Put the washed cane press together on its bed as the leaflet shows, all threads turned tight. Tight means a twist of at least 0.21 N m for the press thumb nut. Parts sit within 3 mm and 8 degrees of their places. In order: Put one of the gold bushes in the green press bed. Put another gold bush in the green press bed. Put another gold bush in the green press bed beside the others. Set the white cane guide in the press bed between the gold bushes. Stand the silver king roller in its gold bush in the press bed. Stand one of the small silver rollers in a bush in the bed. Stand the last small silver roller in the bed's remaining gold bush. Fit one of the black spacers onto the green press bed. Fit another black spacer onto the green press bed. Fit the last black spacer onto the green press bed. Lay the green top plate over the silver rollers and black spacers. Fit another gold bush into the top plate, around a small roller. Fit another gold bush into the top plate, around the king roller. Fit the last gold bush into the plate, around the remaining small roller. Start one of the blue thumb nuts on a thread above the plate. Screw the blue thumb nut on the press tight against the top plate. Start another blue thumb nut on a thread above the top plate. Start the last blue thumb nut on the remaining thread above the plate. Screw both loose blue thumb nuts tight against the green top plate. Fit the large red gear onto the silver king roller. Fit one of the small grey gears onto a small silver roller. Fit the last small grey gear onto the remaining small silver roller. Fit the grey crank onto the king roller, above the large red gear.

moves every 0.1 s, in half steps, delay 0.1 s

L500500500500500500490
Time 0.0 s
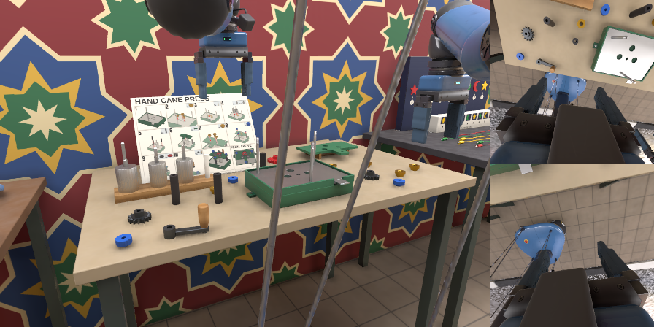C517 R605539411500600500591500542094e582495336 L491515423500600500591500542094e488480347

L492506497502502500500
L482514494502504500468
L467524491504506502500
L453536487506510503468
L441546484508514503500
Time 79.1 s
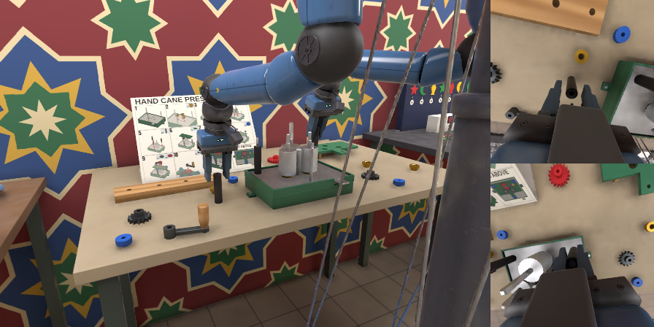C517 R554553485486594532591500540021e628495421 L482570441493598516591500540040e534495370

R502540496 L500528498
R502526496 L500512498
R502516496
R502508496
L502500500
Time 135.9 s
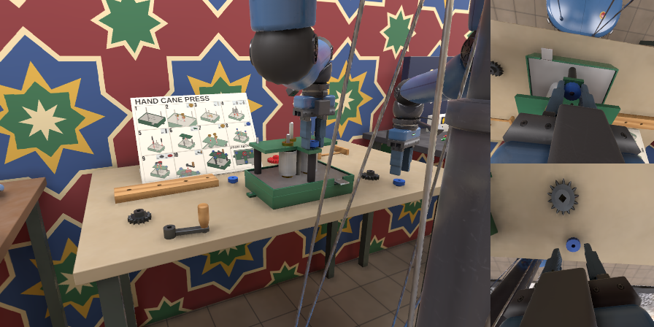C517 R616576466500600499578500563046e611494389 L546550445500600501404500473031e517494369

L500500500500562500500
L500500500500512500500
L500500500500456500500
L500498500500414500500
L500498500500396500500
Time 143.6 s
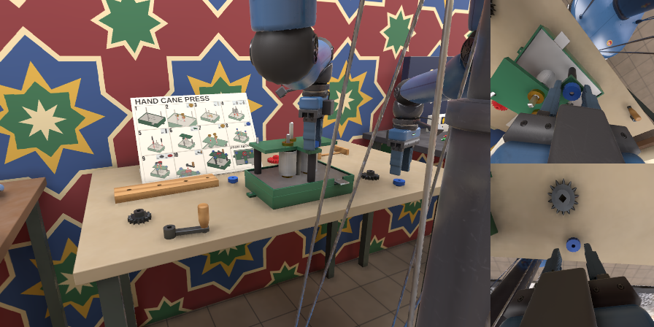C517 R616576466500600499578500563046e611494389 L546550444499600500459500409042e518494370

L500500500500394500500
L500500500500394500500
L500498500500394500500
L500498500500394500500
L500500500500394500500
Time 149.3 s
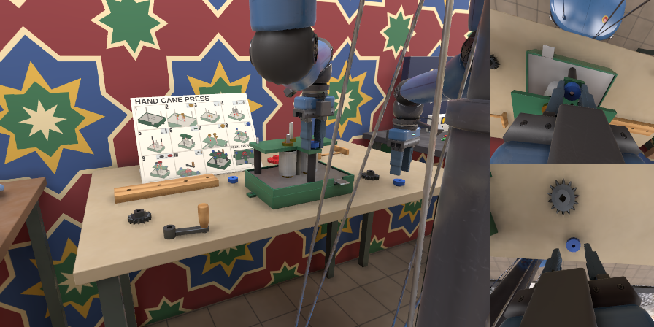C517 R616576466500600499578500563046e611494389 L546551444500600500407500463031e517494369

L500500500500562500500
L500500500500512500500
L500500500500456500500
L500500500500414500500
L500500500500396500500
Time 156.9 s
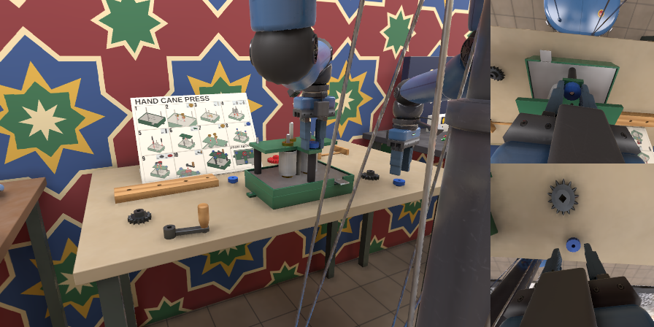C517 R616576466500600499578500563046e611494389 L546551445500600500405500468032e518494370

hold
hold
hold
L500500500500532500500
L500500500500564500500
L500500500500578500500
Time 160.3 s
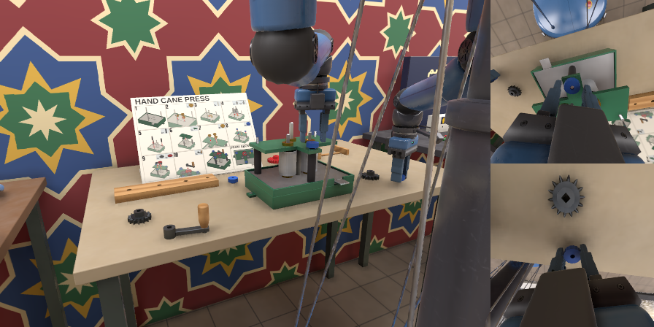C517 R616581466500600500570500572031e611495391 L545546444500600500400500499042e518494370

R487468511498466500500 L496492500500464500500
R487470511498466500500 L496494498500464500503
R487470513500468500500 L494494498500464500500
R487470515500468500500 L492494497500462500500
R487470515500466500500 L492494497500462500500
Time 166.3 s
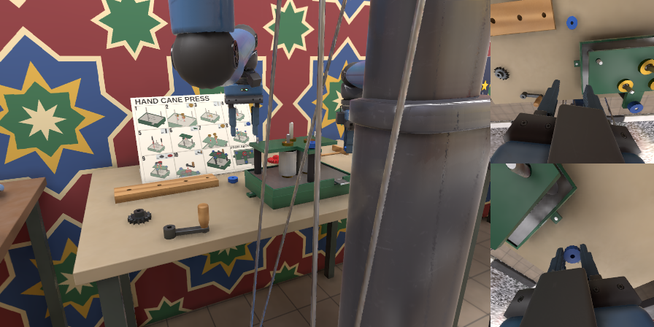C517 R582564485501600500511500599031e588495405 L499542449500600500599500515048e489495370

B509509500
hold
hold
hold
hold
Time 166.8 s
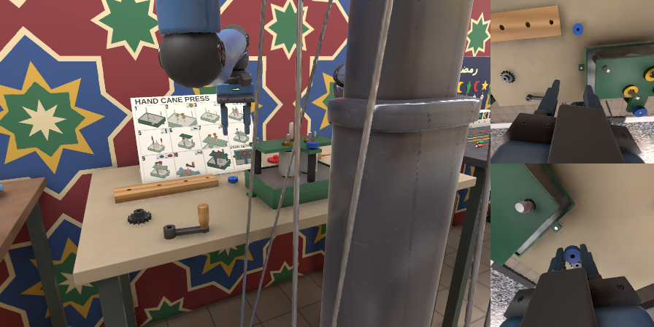C517 R578564486500600500511500599031e582495408 L496541451500600500599500515048e483495373

hold
hold
R496482500500496500500 L487510509 B500500500
R492462497500492500500 L480522518
R478444496500486500500 L474536530
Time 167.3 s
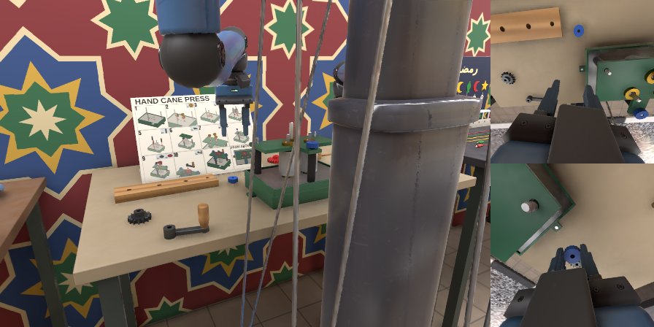C517 R578561487500600500509500600031e582495407 L494543452500600500599500515048e483495373

R462432495500482500500 L467548539
R438432493500478500500 L466560553
R422440492500478500500 L471568564
R424456494498480500500 L493568568
R436476495498484502500 L513566563
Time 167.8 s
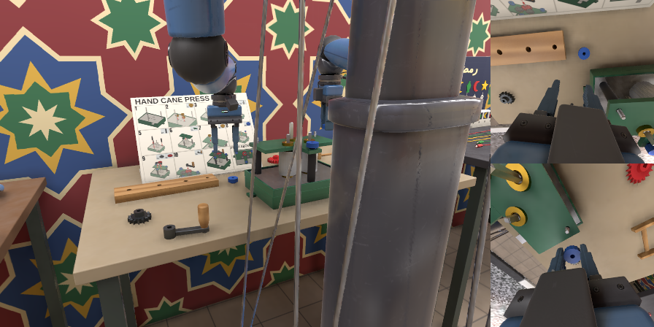C517 R563544485501600501491499600031e583495407 L486559466500600499599500515048e484494385

R458498497500488502500 L524562554
R480514496500492502500 L525558540502498500500
R492514497500496500500 L518548524
L509534511
L504518504
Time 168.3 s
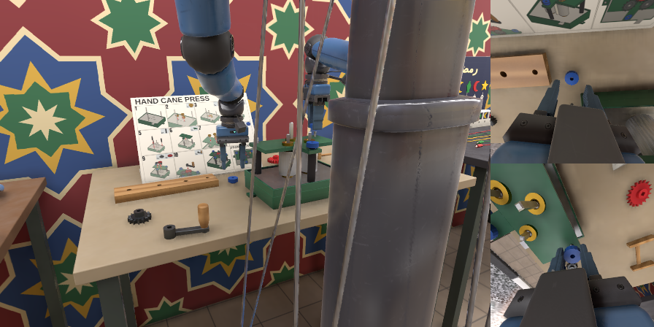C517 R555545484500600500482500598031e583495410 L491575477500600500599500516048e485490401

L500504500
hold
hold
hold
hold
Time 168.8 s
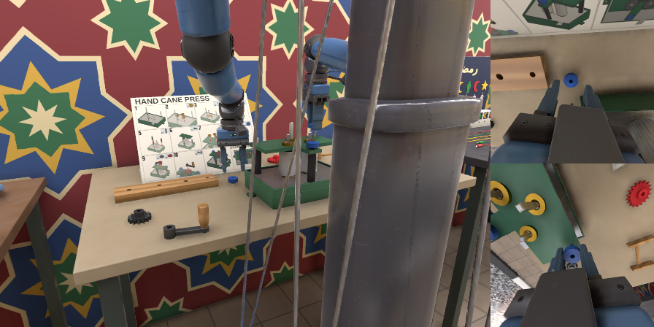C517 R555545484501600500483500598031e583495410 L491576477500600500599500516048e485490402

hold
R500500500
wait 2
L498512500
L496526502
L496532502
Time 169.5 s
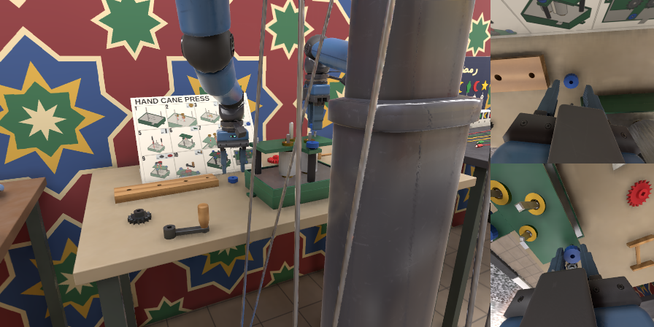C517 R555545484501600500483500598031e583495410 L491578477500600500599500516048e485489403

L498532502
L498528500
L500522500
L500512500
hold
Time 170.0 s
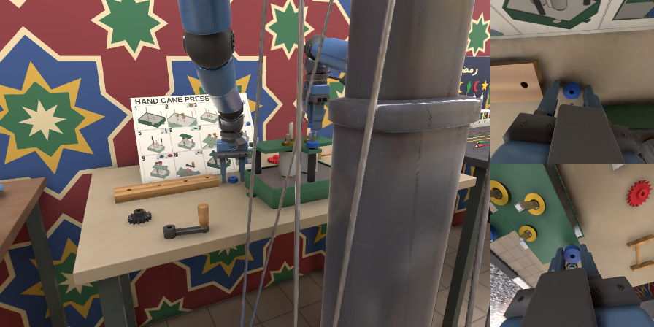C517 R555545484501600500483500598031e583495410 L490585478500600500599500516048e486487408

hold
L500500500498500500477
hold
hold
hold
hold
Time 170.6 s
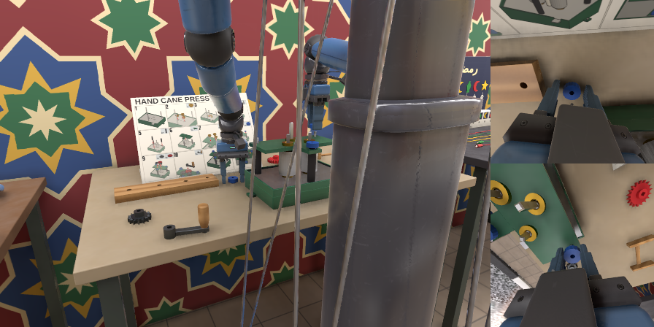C517 R555545484501600500483500598031e583495410 L490586478500600499599500516042e486487409

hold
L500496500
L500486500500496500491
L500474500500490500500
L500460498500484500500
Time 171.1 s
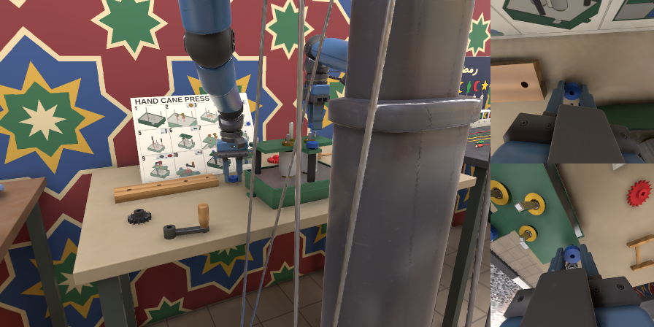C517 R555545484501600500483500598031e583495410 L490584478500600499599500517031e485487408

L502446496500476500500
L504436496500470500500
L506430494500466500500
L509428493500464500500
L511428493500464500500
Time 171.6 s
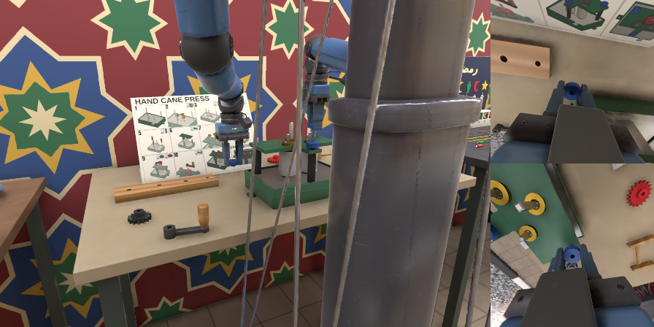C517 R555545484501600500483500598031e583495410 L491569477500600500592500540031e485490400

L517430489500464500500
L523432484498464500500
L530436478498466500500
L536444475500466500500
L543456467500464500500
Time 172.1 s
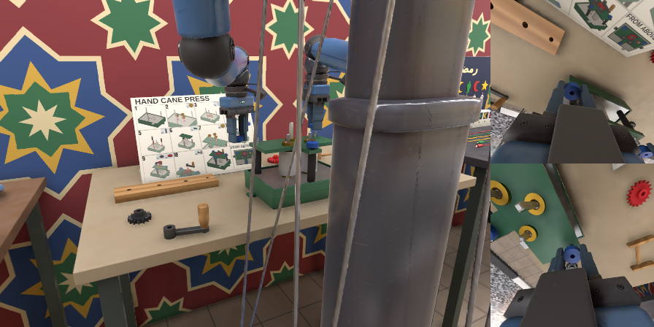C517 R555545484501600500483500598031e583495410 L496550473500600500573500568031e486492394

L549466464500466498500
L547480466498470498500
L538494471498476500500
L526508482500482500500
L513516491500486500500
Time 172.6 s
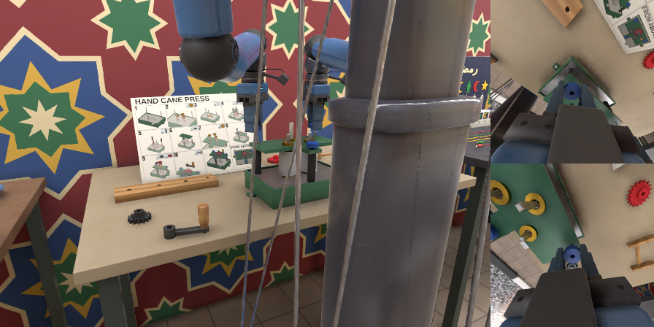C517 R555545484501600500483500598031e583495410 L508542464500600500550500587031e488493388

L504512496
hold
hold
hold
R502500498
R504502496
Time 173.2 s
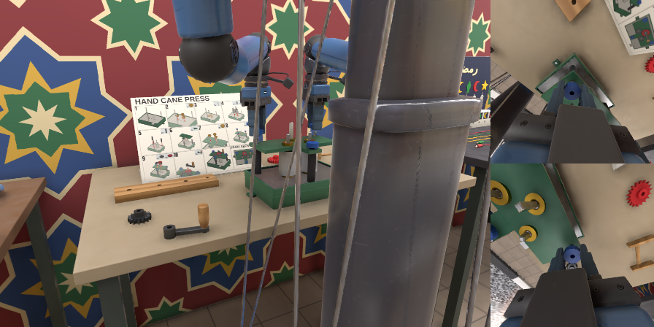C517 R555545484501600500483500598031e583495410 L510545463500600500545500589031e488494387

R502506496
R500508498
R500508498
R500508500
R500508500
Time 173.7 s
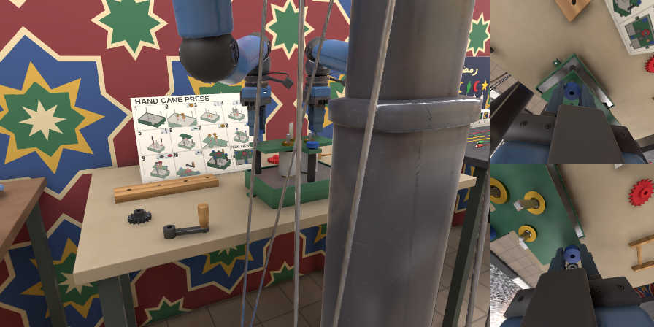C517 R555546483501600500483500598031e584495409 L510545463500600500545500589031e488494387

R500508500
R500508500
R500508500
R500506498
hold
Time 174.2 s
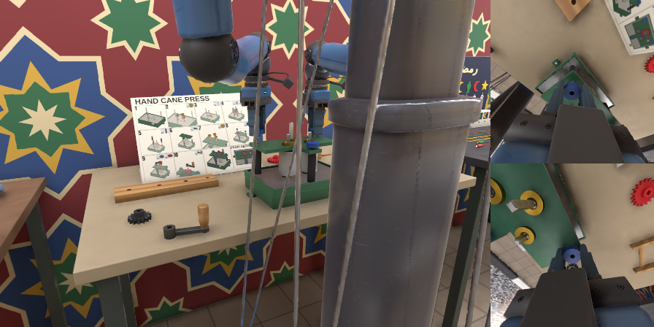C517 R555549483501600500483500598031e584495409 L510545463500600500545500589031e488494387

hold
L500502500
L500504500
L500506500
L500508500
L500508500
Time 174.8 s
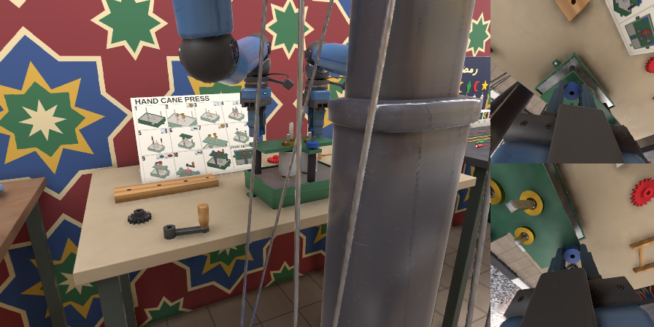C517 R555549483500600500483500598031e584495409 L510546463500600500545500589031e488494387

L500508500
L500508500
L500508500
L500508498
L500508498
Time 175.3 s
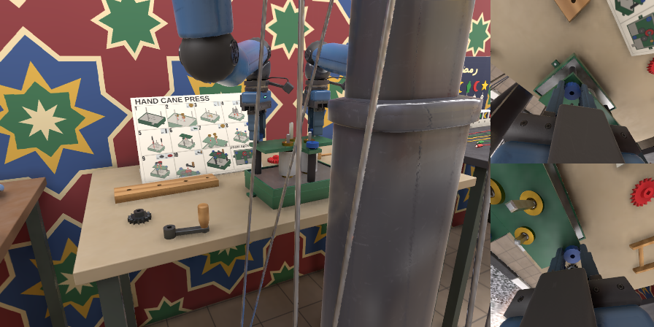C517 R555549483500600500483500598031e584495409 L510548463500600500545500589031e488494387

L500506500
hold
hold
R502504498500542500500 L500504500500542500500
R502504498500586500500 L500504500500586500500
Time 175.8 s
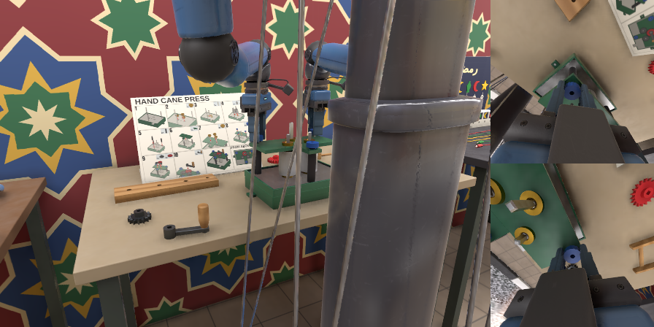C517 R555549483500600500487500599031e584495409 L510549463500600500548500587031e487494387

R500504498500602500500 L500504500500602500500
R500504498500602500500 L500504500500602500500
R500504498500604500500 L500504500500604500500
R500504498500604500500 L500504498500604500500
R500504498500604500500 L500504498500604500500
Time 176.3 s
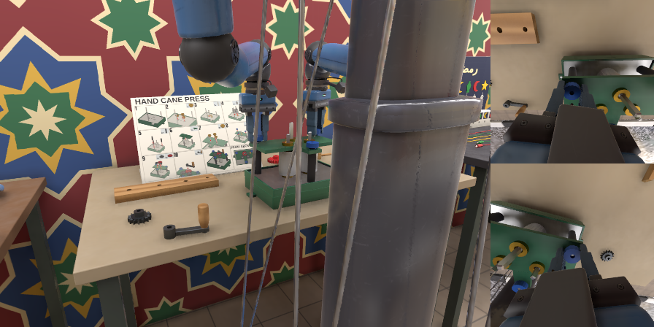C517 R555549484500600500573500568031e584495409 L510549463500600500599500511031e488494387

R500504498500604500500 L500504498500604500500
R500504498500604500500 L500504498500604500500
R500504498500604500500 L500504500500604500500
R500504498500604500500 L500504500500602500500
R500504498500604500500 L500504500500602500500
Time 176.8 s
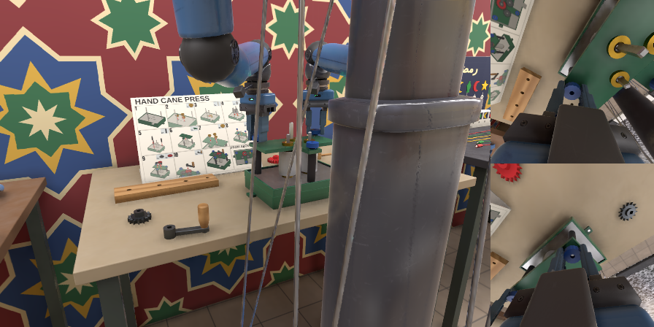C517 R555549484500600500598500478031e584495409 L510549463500600500565500424031e488494387

R500504498500602500500 L498504500500604500500
R500504498500602500500 L498504500500604500500
R500504498500604500500 L498504500500604500500
R500504498500604500500 L498504500500604500500
R500504498500604500500 L498504500500604500500
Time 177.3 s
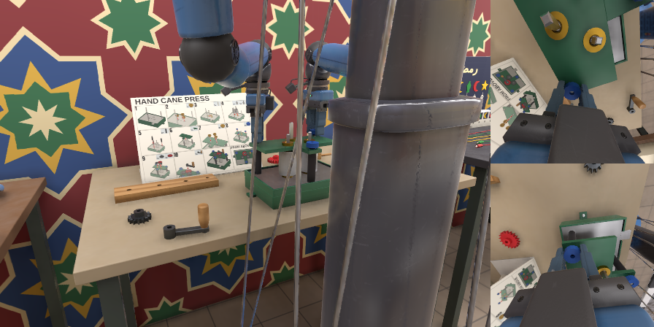C517 R556549483500600500537500407031e584495409 L510549463500600500474500403031e488494387

R500504498500604500500 L498504500500602500500
R500504498500604500500 L498504500500602500500
R500504498500604500500 L500504500500604500500
R500504498500604500500 L500504500500604500500
R500504498500596500511 L500504500500596500511
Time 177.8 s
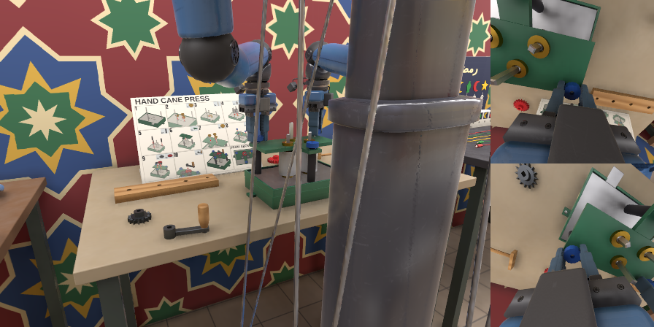C517 R555549483500600500444500417031e584495409 L510549463500600500406500467031e488494386

R500504498500558500500 L500504500500558500500
hold
R500502500500500500500 L500504500500500500500
R500500502500488500500 L500502502500488500500
R500500500500452500500 L500498500500452500500
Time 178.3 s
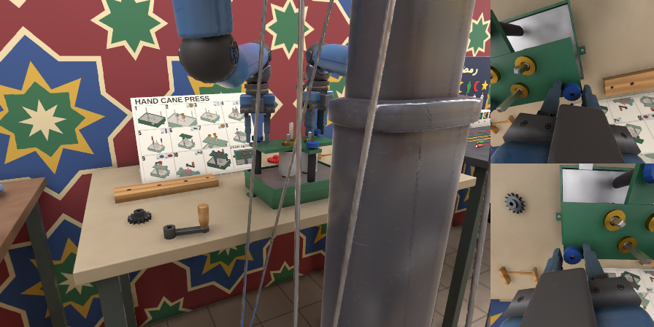C517 R556550483500600500420500440042e584495409 L510550463500600500400500499042e488494386

R500500498500414500500 L500498500500416500500
R500498500500398500500 L500500500500398500500
R500498500500394500500 L500500500500394500500
R500500500500394500500 L500500500500394502500
R500500500500394500500 L500500500500394502500
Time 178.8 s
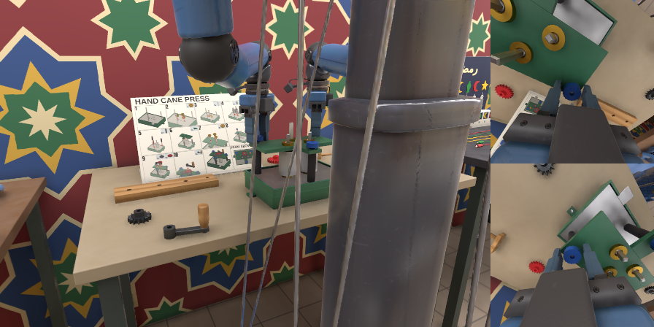C517 R556549483500600500492500400042e584495409 L510550463500600500434500425042e488494387

R500500500500394500500 L500500500500394500500
R500500500500394500500 L500498500500394500500
R500500498500394500500 L500498500500394500500
R500500498500394500500 L500500500500394500500
R500500500500394500500 L500500498500394500500
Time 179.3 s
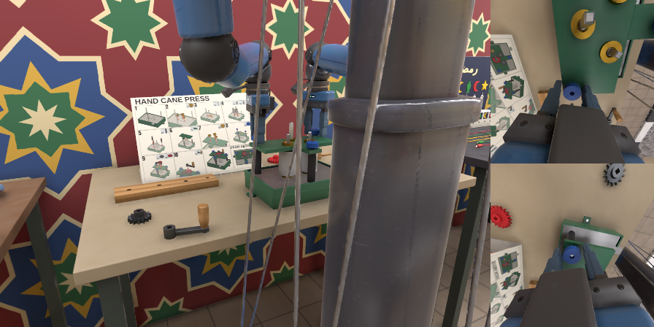C517 R556550483500600500580500440042e584495409 L510550463500600499528500404042e488494387

R500500502500396500500 L500500498500394500500
R500500500500394500500 L500500500500394500500
R500500500498394500500 L500500500500394500500
R500498500498394500500 L500500500500394500500
R500498500500394500500 L500500500500394500500
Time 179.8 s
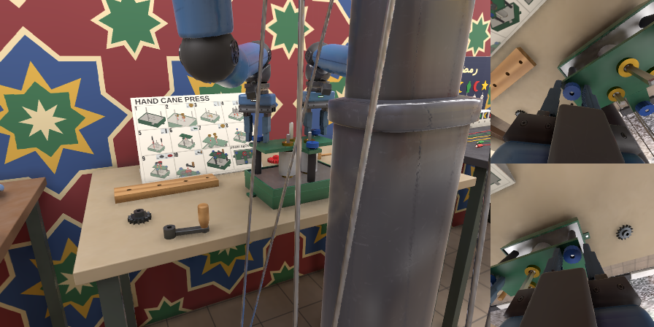C517 R555550483500600500594500535042e584495409 L510550463500600499596500472042e488494387

R500500498500394500500 L500500500500394500500
R500500498500394500500 L500500500500394500500
R500500500500394500500 L500498500500394500500
R500500500500394500500 L500498500500394500500
R500500500500394500500 L500500500500394500500
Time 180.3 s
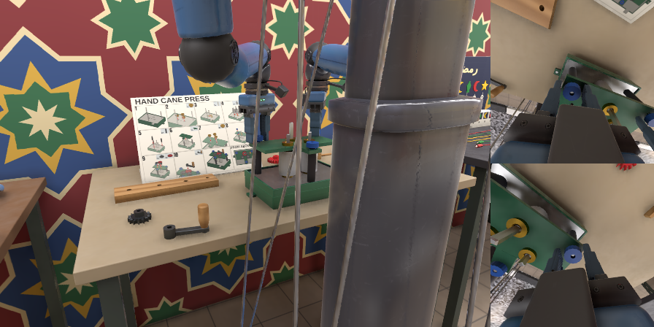C517 R556550483500600500520500598042e584495409 L510550463501600500575500567042e488494387

R500500500500394500500 L500500500500394500500
R500500500500394500500 L500500500500394500500
R500500500500394500500 L500500500500394500500
R500498500500394500500 L500500500500394500500
R500498500500394500500 L500500498500394500500
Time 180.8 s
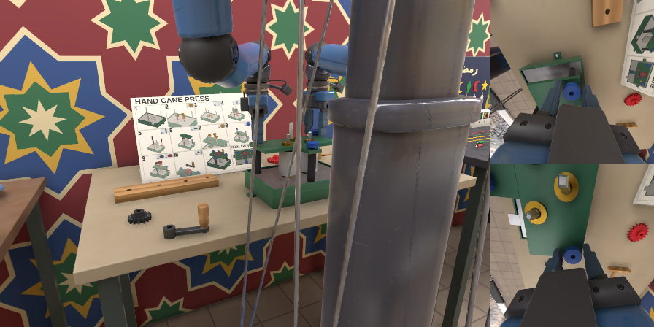C517 R555550483500600500428500569042e584495409 L510550463501600500483500599042e487494386

R500500500500394500500 L500500498500394500500
R500500500500400500483 L500500500500400500483
R500500500500426500500 L500498500500428500500
R500500500500458502500 L500498500500460500500
R500500500500482502500 L500500500500482500500
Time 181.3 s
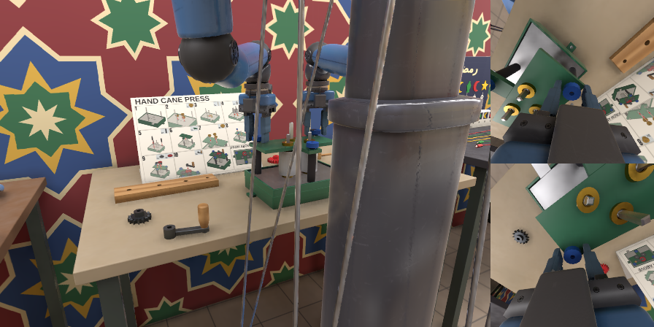C517 R555550483500600500400500493041e584495409 L510549463500600501416500554039e487494386

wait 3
L500500500500500500491
R500500500500500500490
hold
hold
R500500500500546500500 L500500500500546500500
R500500500500592500500 L500500500500592500500
R500500500500608500500 L500500500500606500500
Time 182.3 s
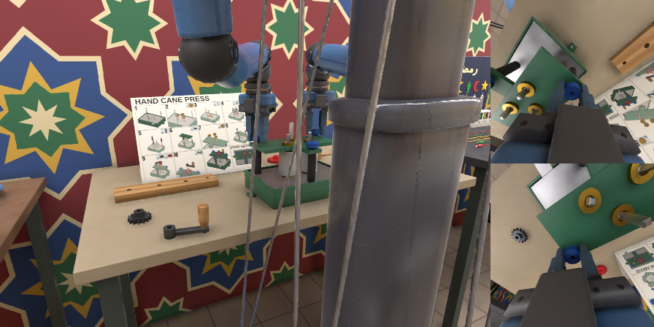C517 R555550483500600500400500502031e584495409 L510550463500600501421500562031e487494386

R500500500500608500500 L500500500500608500500
R500500500500608500500 L500500500500610500500
R502500498500608500500 L500500500500608500500
R502500498500610500500 L500500500500608500500
R502500498500610500500 L500500500500610500500
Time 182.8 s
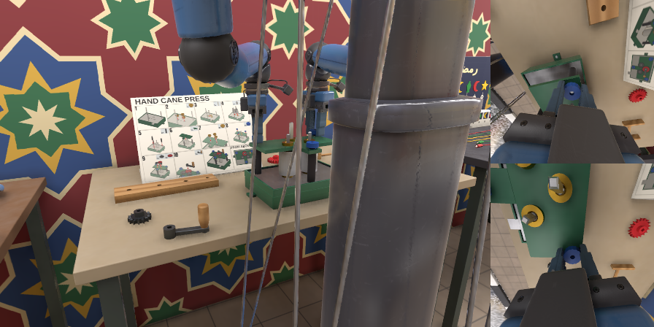C517 R555550483500600500450500586031e584495409 L510550463501600500511500599031e487494386

R502500498500610500500 L500500500500610500500
R502500498500608500500 L500500500500608500500
R502500498500608500500 L500500500500608500500
R502500498498608500500 L500500500500608500500
R502500498498610500500 L500500500500608500500
